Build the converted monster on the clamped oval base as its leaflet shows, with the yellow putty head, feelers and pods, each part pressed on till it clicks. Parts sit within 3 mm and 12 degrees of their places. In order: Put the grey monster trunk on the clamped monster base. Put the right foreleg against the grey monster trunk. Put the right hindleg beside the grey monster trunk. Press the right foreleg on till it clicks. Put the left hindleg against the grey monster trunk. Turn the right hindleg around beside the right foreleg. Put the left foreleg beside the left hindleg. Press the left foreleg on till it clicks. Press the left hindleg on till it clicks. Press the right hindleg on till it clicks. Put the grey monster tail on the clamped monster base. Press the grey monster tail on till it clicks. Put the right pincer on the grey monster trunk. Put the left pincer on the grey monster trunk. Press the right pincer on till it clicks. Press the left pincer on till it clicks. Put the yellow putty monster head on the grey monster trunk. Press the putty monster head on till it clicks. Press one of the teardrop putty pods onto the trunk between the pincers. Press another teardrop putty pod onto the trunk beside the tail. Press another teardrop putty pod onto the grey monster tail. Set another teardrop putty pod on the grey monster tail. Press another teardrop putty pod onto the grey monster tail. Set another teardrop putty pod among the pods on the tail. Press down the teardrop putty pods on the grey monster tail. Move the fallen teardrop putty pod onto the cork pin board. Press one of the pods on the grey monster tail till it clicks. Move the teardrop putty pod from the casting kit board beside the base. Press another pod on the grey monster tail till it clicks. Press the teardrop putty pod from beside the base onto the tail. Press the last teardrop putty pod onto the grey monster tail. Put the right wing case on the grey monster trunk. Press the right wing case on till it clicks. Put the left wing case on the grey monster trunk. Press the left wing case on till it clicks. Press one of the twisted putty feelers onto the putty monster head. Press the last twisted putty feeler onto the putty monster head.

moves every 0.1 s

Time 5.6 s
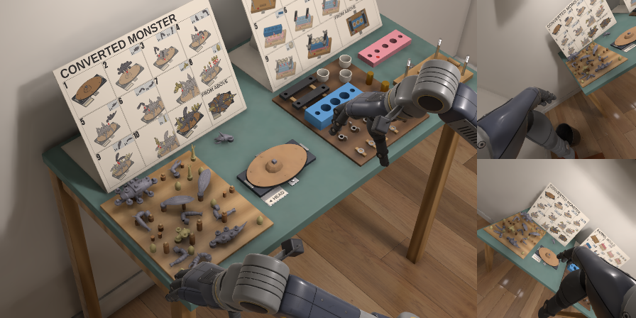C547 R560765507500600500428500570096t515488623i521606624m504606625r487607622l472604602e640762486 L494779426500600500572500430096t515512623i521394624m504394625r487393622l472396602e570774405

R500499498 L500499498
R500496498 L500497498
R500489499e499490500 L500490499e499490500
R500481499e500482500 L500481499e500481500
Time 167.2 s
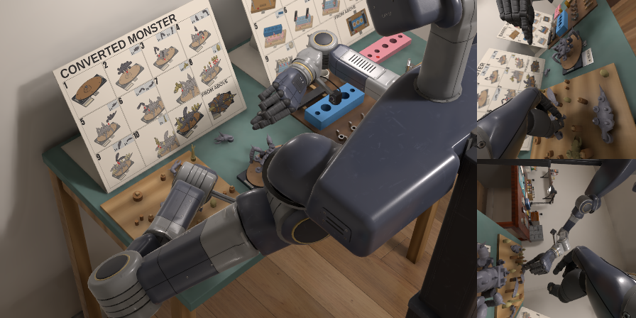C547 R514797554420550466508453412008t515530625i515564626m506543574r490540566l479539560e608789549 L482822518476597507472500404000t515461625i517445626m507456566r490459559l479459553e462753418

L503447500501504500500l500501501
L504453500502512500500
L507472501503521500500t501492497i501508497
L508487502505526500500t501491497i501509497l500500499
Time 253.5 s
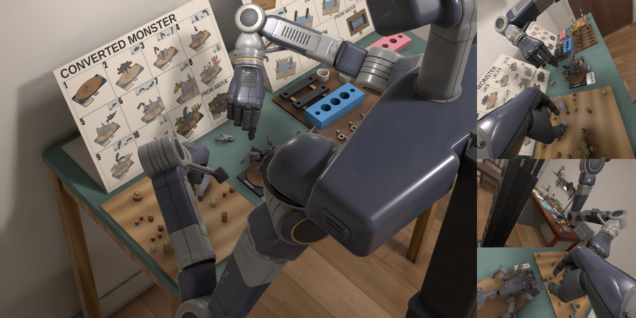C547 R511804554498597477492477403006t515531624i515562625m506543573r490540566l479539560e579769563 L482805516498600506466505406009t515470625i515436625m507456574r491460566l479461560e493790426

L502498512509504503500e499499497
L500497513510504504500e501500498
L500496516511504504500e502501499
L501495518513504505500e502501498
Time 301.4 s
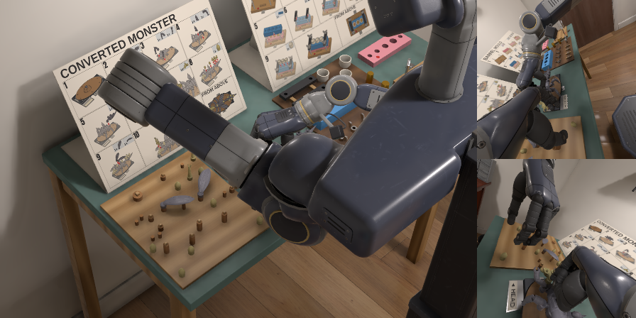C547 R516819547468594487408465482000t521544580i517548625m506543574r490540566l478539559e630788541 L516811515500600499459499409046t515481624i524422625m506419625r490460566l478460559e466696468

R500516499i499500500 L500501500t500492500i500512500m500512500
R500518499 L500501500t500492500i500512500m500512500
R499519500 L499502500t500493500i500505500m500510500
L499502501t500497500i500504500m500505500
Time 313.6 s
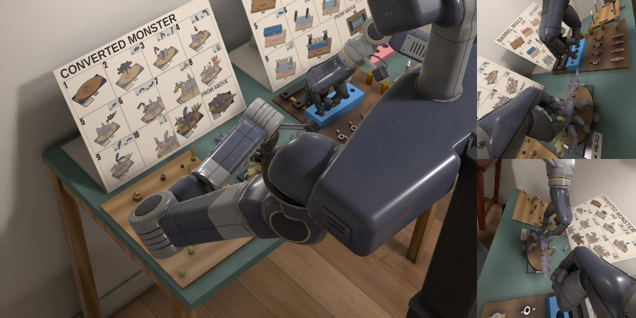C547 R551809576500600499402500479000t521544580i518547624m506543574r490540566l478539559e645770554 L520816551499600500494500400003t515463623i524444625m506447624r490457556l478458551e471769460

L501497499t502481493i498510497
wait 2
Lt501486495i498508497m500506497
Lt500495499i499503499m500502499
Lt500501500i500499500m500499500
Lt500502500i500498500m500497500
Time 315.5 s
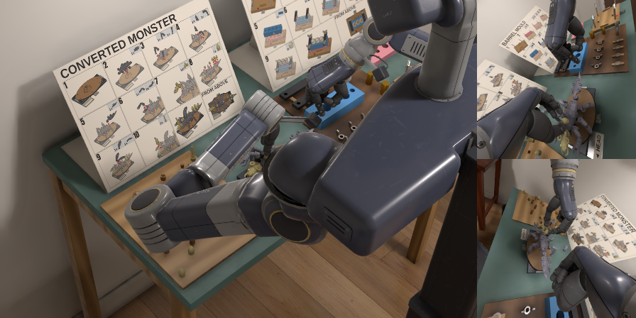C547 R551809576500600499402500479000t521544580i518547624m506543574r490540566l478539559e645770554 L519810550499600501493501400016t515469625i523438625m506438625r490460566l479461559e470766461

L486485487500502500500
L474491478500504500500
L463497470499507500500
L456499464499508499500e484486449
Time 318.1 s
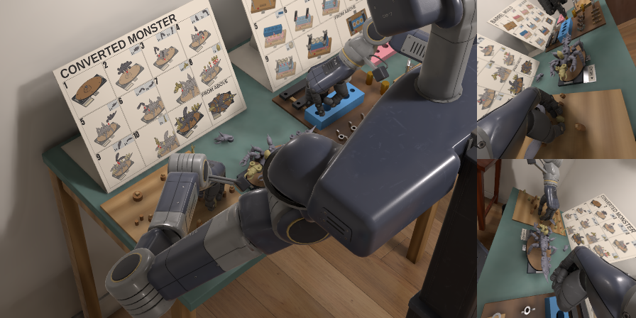C547 R551809576500600499402500479000t521544580i518547624m506543574r490540566l478539559e645770554 L490830527500600498475498403016t515469625i523438625m506437625r490459566l479461559e466766428

Lt500495500i500504500m500504500
Li500505500
Lt500495500i500505500m500505500
Lt500495500i500506500m500505500
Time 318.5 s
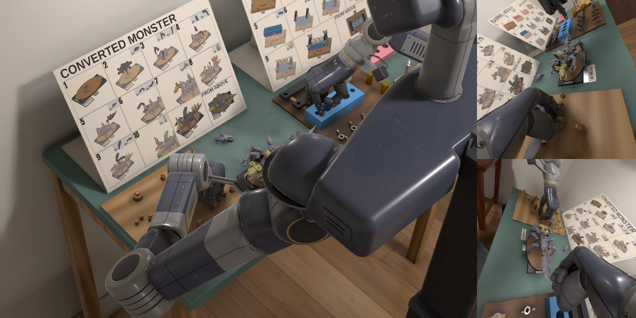C547 R551809576500600499402500479000t521544580i518547624m506543574r490540566l478539559e645770554 L490830527500600498475498403009t515465625i524442626m506442625r490459566l479461559e466766428

Lt500500499i500501500m500505500
Lt500495498i500503499m500501499r500500499
Lt500492497i499503498m500501498r500500497l500500497
Lt500493498i499502499m500499499
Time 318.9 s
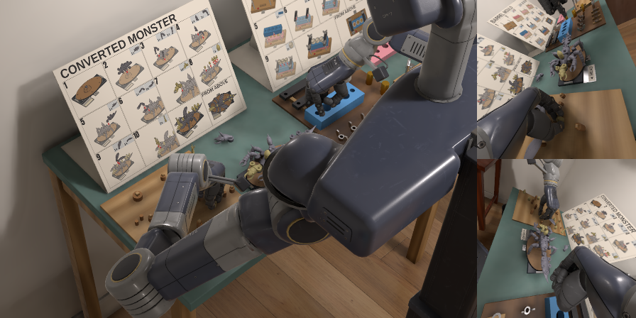C547 R551809576500600499402500479000t521544580i518547624m506543574r490540566l478539559e645770554 L490830527500600498475498403007t515464624i524443626m506442625r490459564l479461558e466766428

L501499499m500501499r500500497
L501496499t501495499r500500497l500499498
L501493499t501496499i500503499r500499498
L500487499
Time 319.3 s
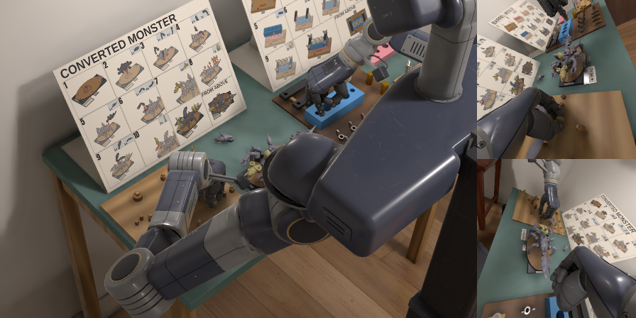C547 R551809576500600499402500479000t521544580i518547624m506543574r490540566l478539559e645770554 L490828527500600498475498403007t515464624i524443626m506442625r490459561l478460555e466766428

L500481499
L500470499e492486500
L502461501e489482502
L514458510t501495499r500500499l501500499e489484517
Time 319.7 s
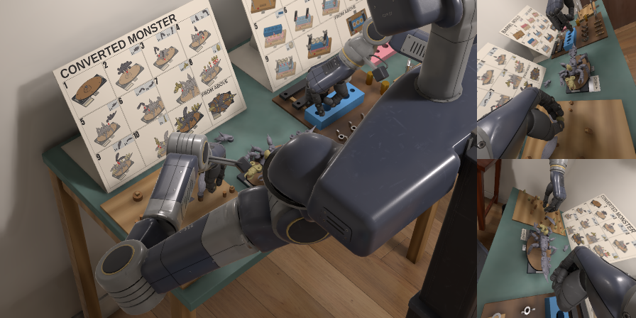C547 R551809576500600499402500479000t521544580i518547624m506543574r490540566l478539559e645770554 L491814527500600498476498403007t515464624i524443626m506442625r490459561l478459555e463760428

L527463521e491489533
L540478533501501500500i499503499m500502499e497497548
L548492540t501494498e505503558
L551499542r500499499e512505562
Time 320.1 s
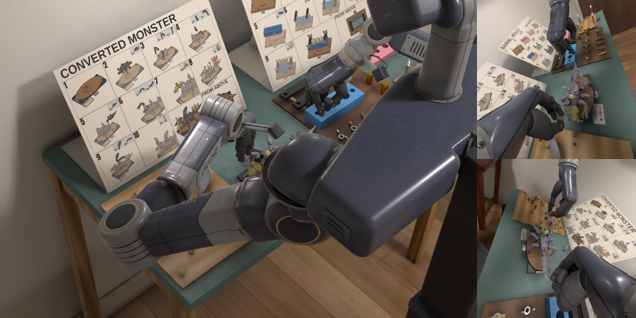C547 R551809576500600499402500479000t521544580i518547624m506543574r490540566l478539559e645770554 L509806543500600499474499403007t515464624i524443626m506442625r490459560l479459554e461758447

L551500541501500501500l500500499e518503561
L548499537i499504499e521501555
L541501532e522501545
L525509520502500500500e517504526
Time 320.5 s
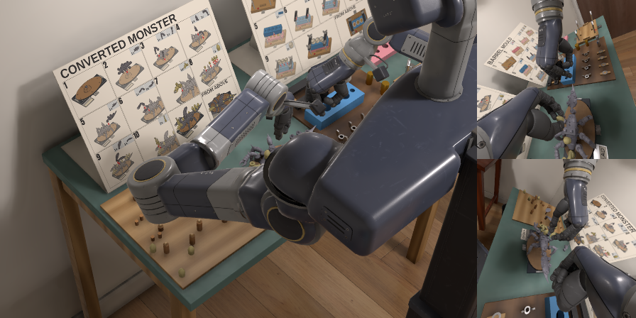C547 R551809576500600499402500479000t521544580i518547624m506543574r490540566l478539559e645770554 L528807559499600499474499403007t515464624i524443626m506442625r490458559l479459554e470759472

L511517509
L502519501
L500515499
L499508498
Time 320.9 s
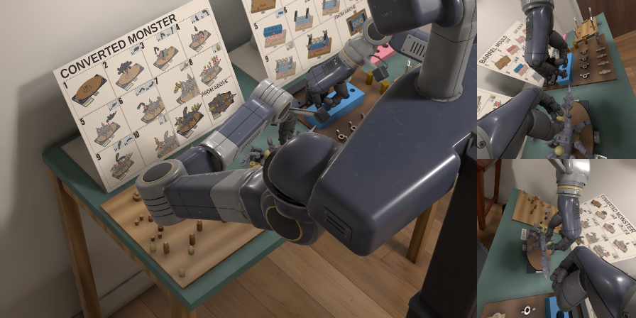C547 R551809576500600499402500479000t521544580i518547624m506543574r490540566l478539559e645770554 L529814560499600500474500403007t515464624i524443626m506442625r490458559l479460554e473762473

hold
hold
hold
L499500499499501499500
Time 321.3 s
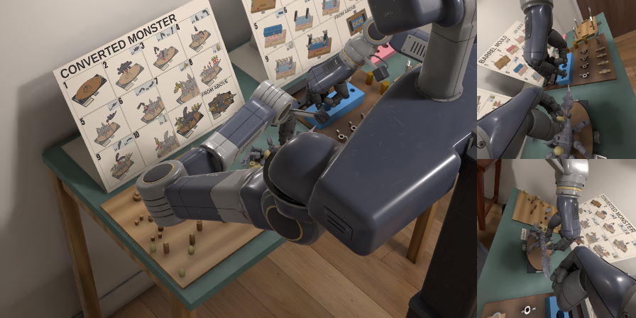C547 R551809576500600499402500479000t521544580i518547624m506543574r490540566l478539559e645770554 L530814560499600500474500403007t515464624i524443626m506442625r490458559l479460554e473763473

hold
L499499499499500499500
L500499499498499498500
L500500499
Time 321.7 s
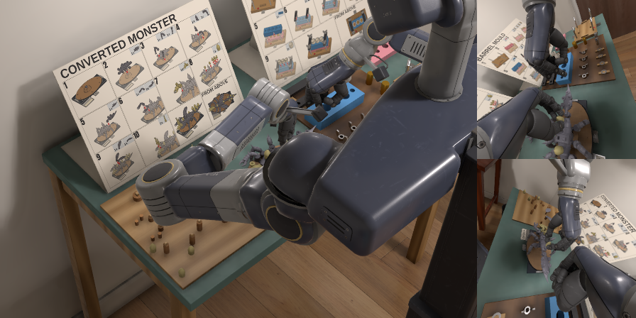C547 R551809576500600499402500479000t521544580i518547624m506543574r490540566l478539559e645770554 L529815560502600497474498403007t515464624i524443626m506442625r490458559l479460554e473762473

L499500499499500499500t502495498r500500499
hold
hold
L500501499
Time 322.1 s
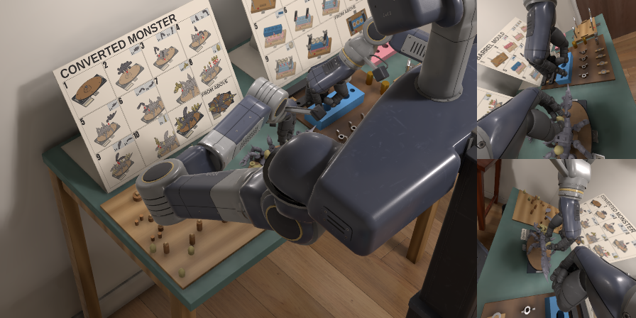C547 R551809576500600499402500479000t521544580i518547624m506543574r490540566l478539559e645770554 L529815560502600497474497403007t516464624i524443626m506442625r490458559l479460553e473762473

L500502499
L500503498
L500504498t501496500m500501500r500500501
L500504498l500500501
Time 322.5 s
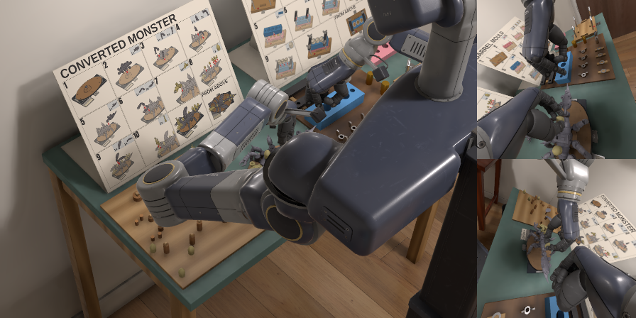C547 R551809576500600499402500479000t521544580i518547624m506543574r490540566l478539559e645770554 L529816560502600497474497403007t516464624i524443626m506442625r490458559l479460553e474763473

L500504498
hold
hold
L500502499t501493498i499505498m500502499r500501501
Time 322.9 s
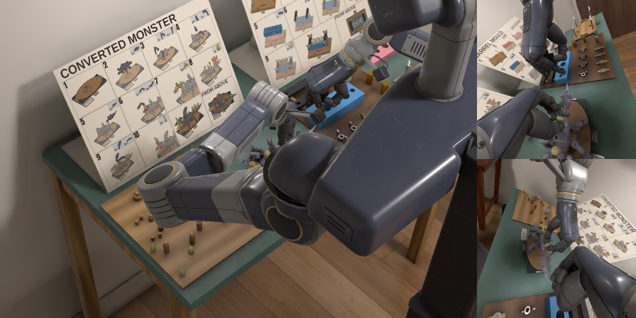C547 R551809576500600499402500479000t521544580i518547624m506543574r490540566l478539559e645770554 L529817560502600497474498403007t516464625i524443626m506442625r490458560l478460554e474763473

L500503499t501487495i499508497m500505498
L500504498t502479492i498511496m499508497r500500499l500500499
L500505498t502478492i498511496m499508497r500499497l500499498
L500506499t502479492
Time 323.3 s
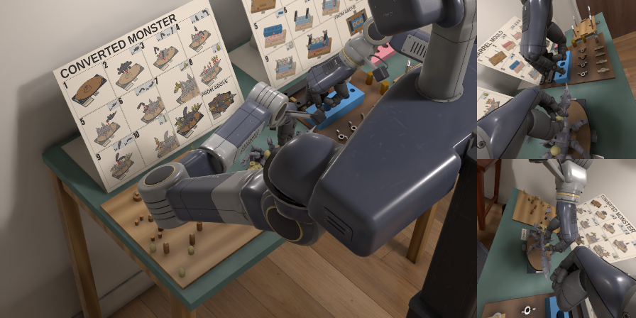C547 R551809576500600499402500479000t521544580i518547624m506543574r490540566l478539559e645770554 L529817560502600497474498403004t516463624i524444625m505444624r490458558l478459553e474764473

L500508499r500499498l500499498
L500509499r499499498
L500509499
L500508499499500500500
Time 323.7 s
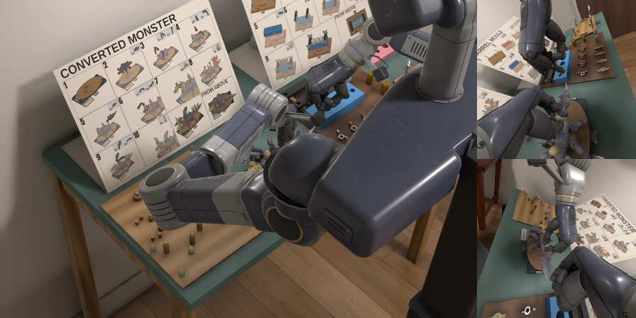C547 R551809575500600499402500479000t521544580i518547624m506543574r490540566l478539559e645770554 L529818560503600497474498403003t516462624i524445625m505444624r490457556l478458551e474764473

L500507499
L500503499
L500499499
L500496499
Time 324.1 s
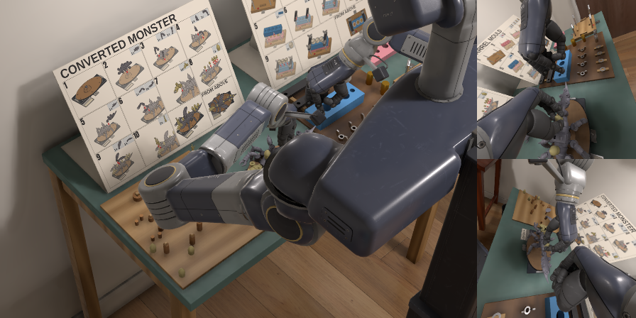C547 R551809576500600499402500479000t521544580i518547624m506543574r490540566l478539559e645770554 L529818560502600496474497403003t516462624i524445625m505444625r490457556l478458551e474764473

L500494499
L500494499
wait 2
Lt501490497i498506498m500504498
Lt501500500i500501500m500501500
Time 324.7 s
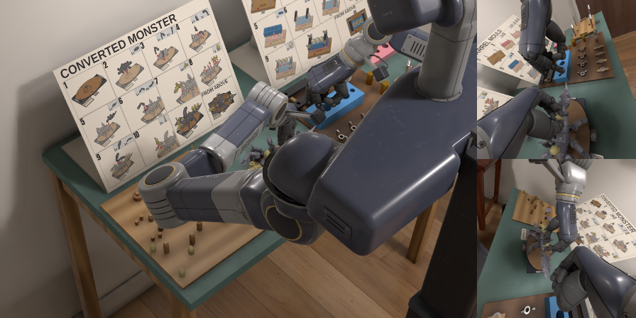C547 R551809576500600499402500479000t521544580i518547624m506543574r490540566l478539559e646770554 L529818560502600496474497403004t516462624i524444626m505443625r490457556l478458551e474764473

Lt500501500i500499500m500498500
Lt500502500i500498500m500497500
Lt500503500i500496500m500495500
Lt500503500i500495500m500497500
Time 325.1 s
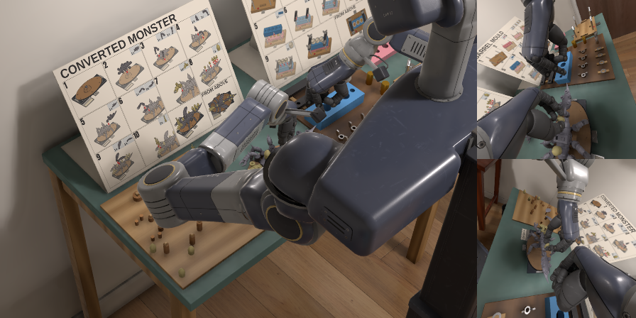C547 R551809576500600499402500479000t521544580i518547624m506543574r490540566l478539559e645770554 L529816560503600497474497403010t516465625i525442626m505440625r490457556l478458551e474763473

Lt500503500m500498500r500501502l500501502
Lt499502500m501499500r501503504l501502503
Li499499500r500502506l501503504
Lr500500504l501501504
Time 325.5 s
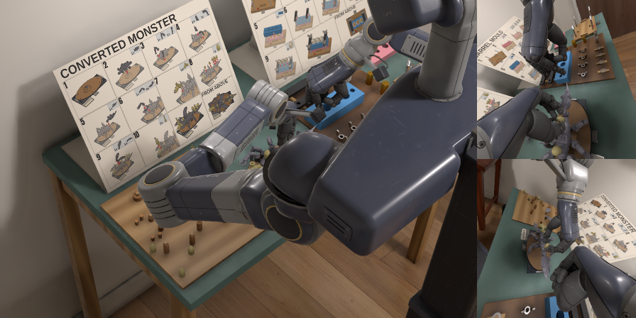C547 R551809576500600499402500479000t521544580i518547624m506543574r490540566l478539559e645770554 L529817560503600496474497403015t515468625i524438626m506438625r490460560l478460554e474763473

Lr500500503l500500504
Lr500501503
L500497499r500501503e498496502
L500494499r500500502l501500501
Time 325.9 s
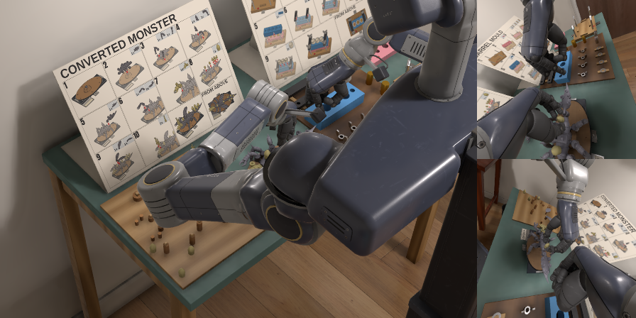C547 R551809576500600499402500479000t521544580i518547624m506543574r490540566l478539559e645770554 L529816560503600496474497403016t515468625i524438626m506438625r490460565l478461558e474763473

L500489499l501500501
L500482498r500500501
L493479496500499500500r500500501
L480483492500497500500
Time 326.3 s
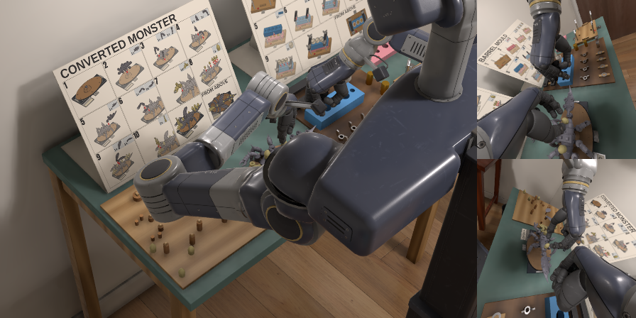C547 R551809576500600499402500479000t521544580i518547624m506543574r490540566l478539559e645770554 L528810559503600496475497403016t515468625i524438626m506438625r490460566l479461559e472760473

L464489487500494501500e484494477
L450495481500491501500e481496466
L442499478500490500500e482499460
L439500477500490500500e486500459
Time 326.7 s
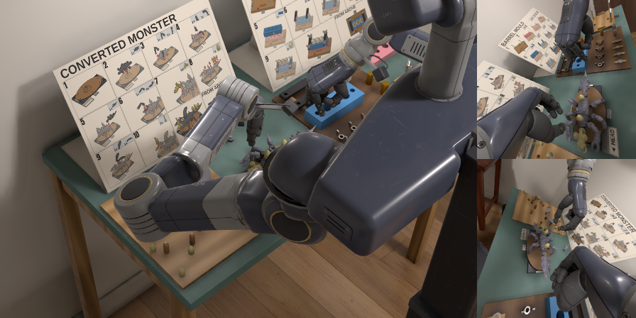C547 R551809576500600499402500479000t521544580i518547624m506543574r490540566l478539559e645770554 L508807552502600497487497401016t515468625i524438626m506438625r490460566l479461559e465759459

L439499478500489501500e489498461
L439499478499489501500e492497463
L440503478499490501500e495498466
L443509479500490501500e498501470
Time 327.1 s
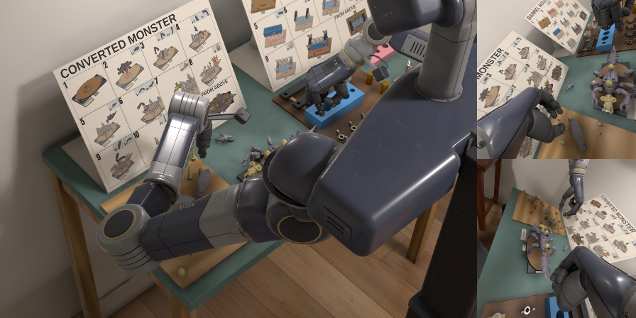C547 R551809576500600499402500479000t521544580i518547624m506543574r490540566l478539559e645770554 L481808543502600497503497400016t515468625i524438626m506438625r490460566l479461559e461758442

L458519484500492501500
L479531491
L495534497500499501500
L500527499
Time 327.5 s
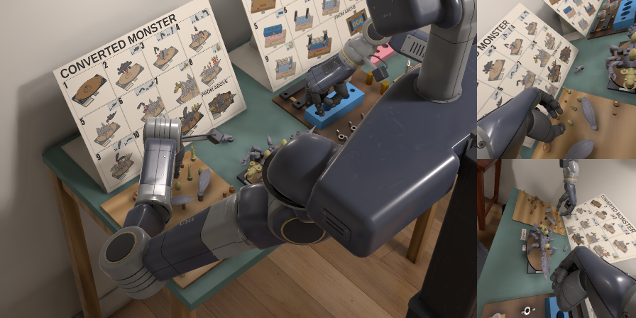C547 R551809576500600499402500479000t521544580i518547624m506543574r490540566l478539559e645770554 L470819539501600497510497401016t515468625i524438626m506438625r490460566l479461559e464763436

L501516499
hold
hold
hold
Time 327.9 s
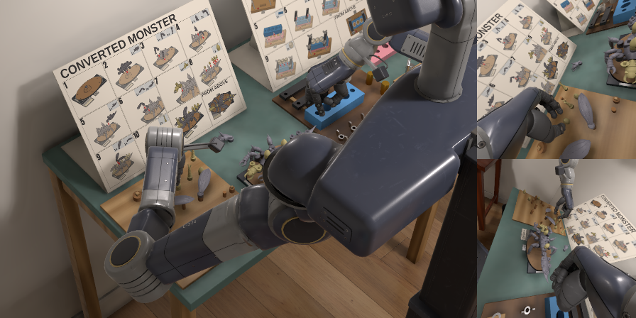C547 R551809576500600499402500479000t521544580i518547624m506543574r490540566l478539559e645770554 L470823539501600497510497401016t515468625i524438626m506438625r490460566l479461559e465765436

L501505500
L502511500e501502502
L502513499
L501511498
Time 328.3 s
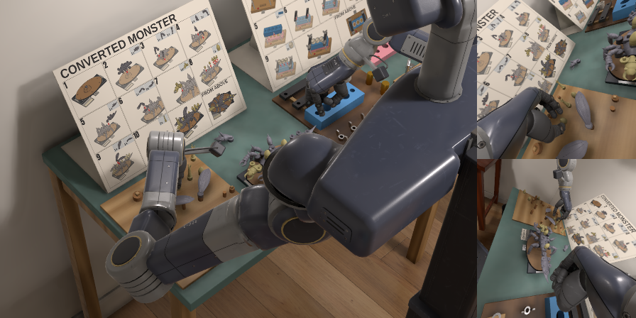C547 R551809576500600499402500479000t521544580i518547624m506543574r490540566l478539559e645770554 L470827539501600497510497401016t515468625i524438626m506438625r490460566l479461559e465766437

L501509498
L500506499
L500503499
hold
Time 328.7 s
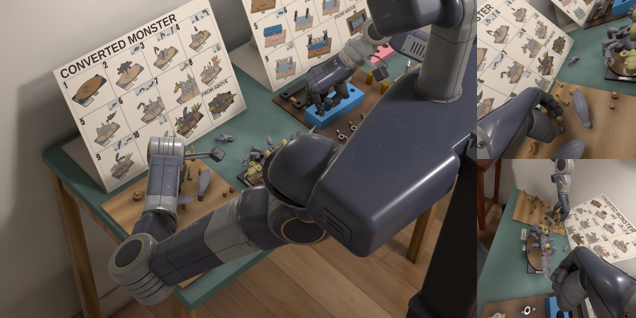C547 R551809576500600499402500479000t521544580i518547624m506543574r490540566l478539559e645770554 L470830539501600497510497401016t515468625i524438626m506438625r490460566l479461559e466768437

hold
hold
Lt500494500i500506500m500505500
hold
Lt500494500i500506500m500505500
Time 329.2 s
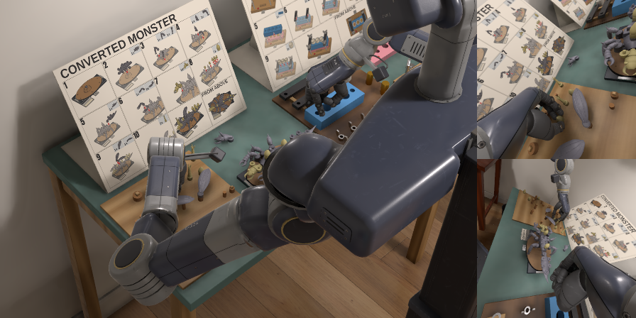C547 R551809576500600499402500479000t521544580i518547624m506543574r490540566l478539559e645770554 L470830539501600497510497401009t515465625i524442626m506442625r490460566l479461559e466768436

Lt500499499i500502499
Lt500494498i499504499m500502499r500500499
Lt501492497i499504498r500500497l500500498
R504499501500501500500
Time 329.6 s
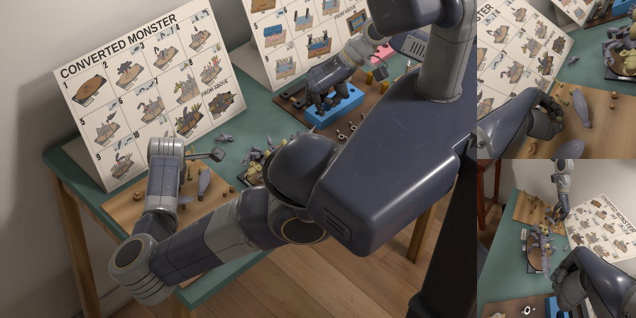C547 R551809576500600499402500479000t521544580i518547624m506543574r490540566l478539559e645770554 L470830539501600497510497401007t515464624i524443626m506442625r490460564l479460558e466768436

R511498504500504500500 Lm500502499r500500497l500500497
R520497508500507500500 L501498499m500503499r500500497
R528497511500509500500 L501495499l501499498
R535496514500511500500e520497479 L501490499
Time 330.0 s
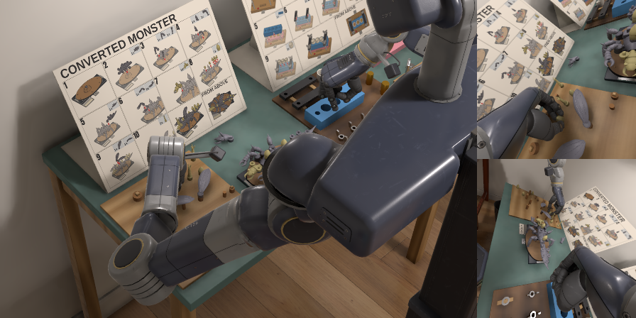C547 R561808580500600499400500491000t521544580i518547624m506543574r490540566l478539559e650771549 L470829539501600497510497401007t515464624i524442625m506442625r490460561l479460555e466768436

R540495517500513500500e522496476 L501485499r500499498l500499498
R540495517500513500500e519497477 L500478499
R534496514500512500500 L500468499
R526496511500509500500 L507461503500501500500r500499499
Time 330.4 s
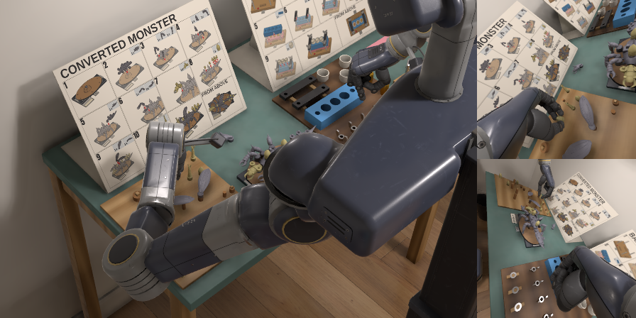C547 R577806587499600499400500509000t521544580i518547624m506543574r490540566l478539559e659770539 L470818539501600497510497401007t515464624i524442625m506443625r490459560l478459554e464764436

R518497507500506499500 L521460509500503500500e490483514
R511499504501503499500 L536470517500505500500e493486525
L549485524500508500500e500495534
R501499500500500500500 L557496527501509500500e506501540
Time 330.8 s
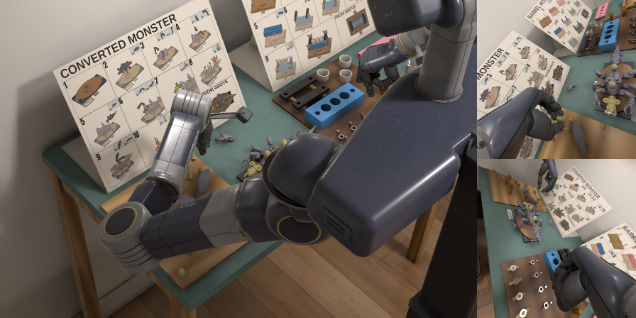C547 R581806589500600500401500513000t521544580i518547624m506543574r490540566l478539559e660769536 L488807547500600497501497400007t515464624i524442625m506443625r490459559l478459554e462759446

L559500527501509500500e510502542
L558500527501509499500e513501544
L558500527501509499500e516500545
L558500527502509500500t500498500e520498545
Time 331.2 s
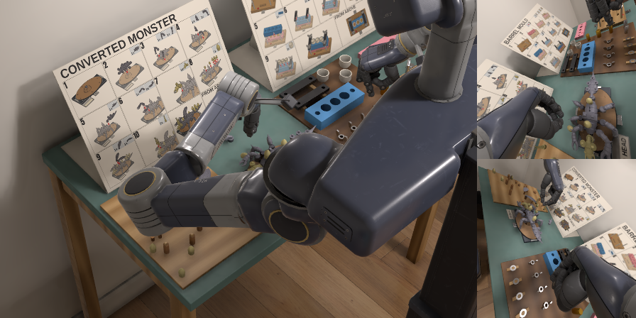C547 R581805589500600499401500513000t521544580i518547624m506543574r490540566l478539559e660769536 L513808560501600498487498401000t516458622i523446624m506445624r490459559l478459554e467759465

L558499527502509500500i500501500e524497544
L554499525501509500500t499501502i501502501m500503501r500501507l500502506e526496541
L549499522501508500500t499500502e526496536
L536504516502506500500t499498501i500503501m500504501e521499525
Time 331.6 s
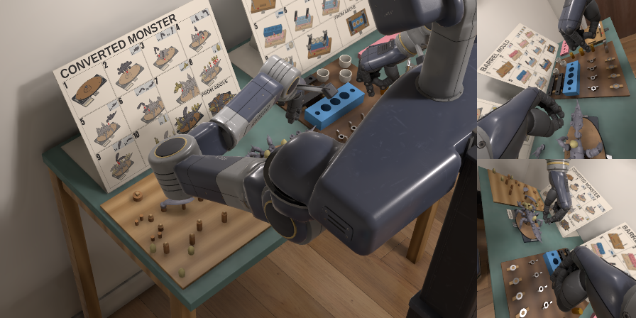C547 R581806589500600499401500513000t521544580i518547624m506543574r490540566l478539559e660769536 L536808571500600499474499403000t515459625i524447625m506447626r490460565l478461559e478757483

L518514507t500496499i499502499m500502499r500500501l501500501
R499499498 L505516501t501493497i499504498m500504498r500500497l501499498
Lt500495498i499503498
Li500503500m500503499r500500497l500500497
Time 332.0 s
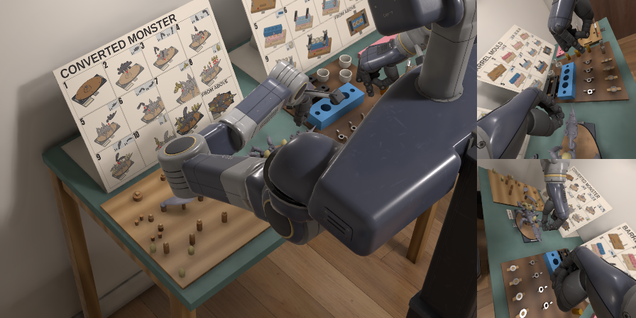C547 R580805589500600500401500513000t521544580i518547624m506543574r490540566l478539559e660769536 L538813573500600500473500404000t515457624i524449625m507449625r490460563l479460557e482759486

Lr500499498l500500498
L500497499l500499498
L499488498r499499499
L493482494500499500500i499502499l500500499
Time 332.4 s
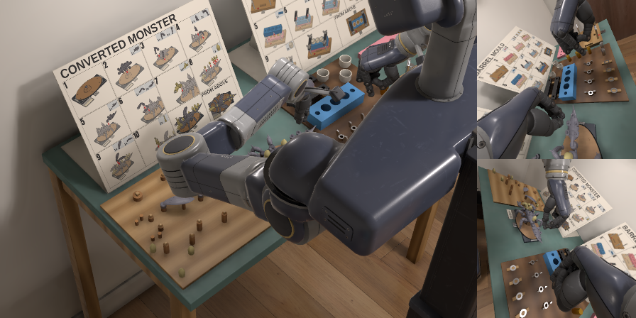C547 R581806589500600499401500513000t521544580i518547624m506543574r490540566l478539559e660769536 L538810573500600500473500404000t515458624i524449626m507449625r490459561l479460555e481758486

L479487486500496500500
L465495478500493500500e479502474
L455499472500492500500e475504465
L451499470500491500500e476505459
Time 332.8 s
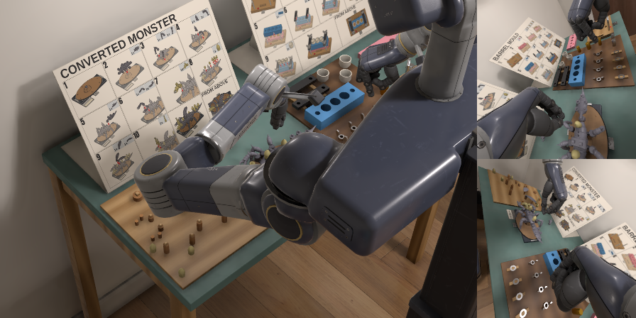C547 R580806589500600499401500513000t521544580i518547624m506543574r490540566l478539559e660769536 L522807563500600501484501401000t515458624i524449626m507449625r490459561l478460555e472759475

L450500468499490500500e479505457
L450500468499490500500e482503455
L449500469500491500500r500500499e485502455
L449499469500491500500e488500455
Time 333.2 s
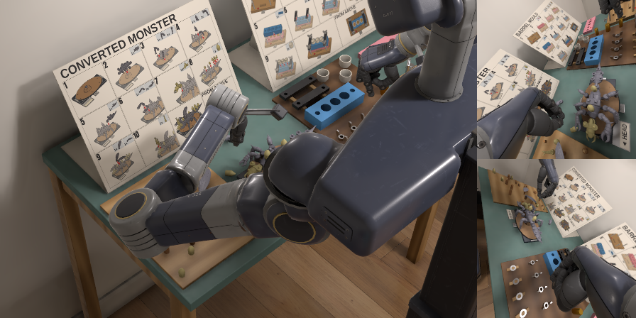C547 R581806589500600499401500513000t521544580i518547624m506543574r490540566l478539559e660769536 L500807550500600501498501400000t515458624i524449626m507449625r490459561l478460555e464761455

L449500468499490500500e492500456
L449500469499490500500e495499458
L450500469499491500500e497498460
L454499471500492500500e499496464
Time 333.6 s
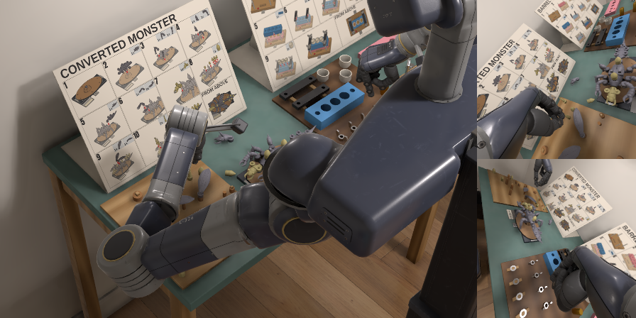C547 R580806589500600499401500513000t521544580i518547624m506543574r490540566l478539559e660770536 L478808536501600500513500401000t515458624i524449626m507449625r490459560l478460555e462761436

L460499475500492500500
L468501481499494500500
L481507488499496500500
L491509494
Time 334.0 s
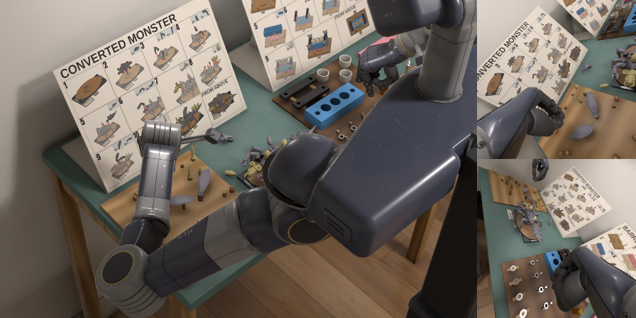C547 R580805589500600500401500513000t521544580i518547624m506543574r490540566l478539559e660769536 L466809529501600500521499402000t515458624i524449626m507449625r490459560l478460555e463760426

L497506497
hold
hold
L500496493
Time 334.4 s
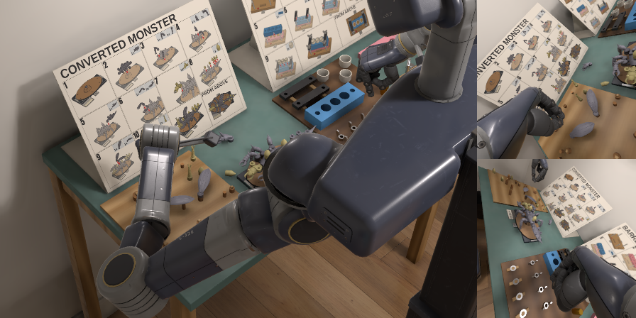C547 R580805589500600499401500513000t521544580i518547624m506543574r490540566l478539559e660769536 L466810529501600499521499402000t515458624i524449626m507449625r490459560l478460555e464761425

L498492485501501501500t501497499i500500499m500500499r500500501l501500501
L495494473501502501500t500504500i500495500m500495500r500500502l500500502
L494498462500503500500t500509500i501489501m500490500r500502503l500500503e508493463
L492499452500504500500t500511500i501490500m500490500r500502503l500500503
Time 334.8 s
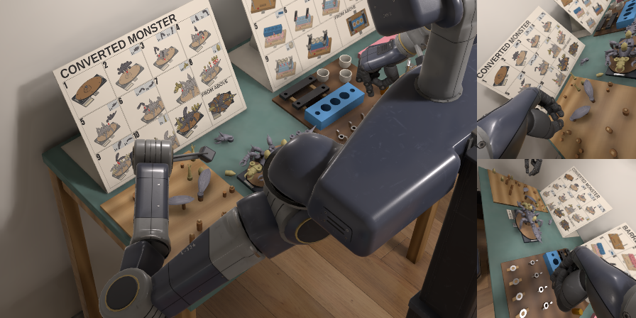C547 R580805589500600499401500513000t521544580i518547624m506543574r490540566l478539559e660769536 L463808516500600500517500401006t515463624i524442626m507442625r490460563l478460557e466760414

L491501446500505500500i500493500r500501503
L491509449500505500500
L493517458500504500500l501500501
L496526476r500499501
